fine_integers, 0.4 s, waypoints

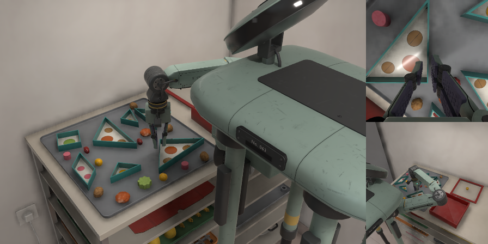R 564 47 61, 0 0 -100, 56 83 0, 17. Base. Camera -371 615 868, 68 -49 -55, -59 -81 -1
56362,4662,6066,9199,30025,-27,1656,0,0,0

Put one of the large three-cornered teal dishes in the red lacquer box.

56634,4760,2918,9194,30032,-31,1657,-13,-6,0
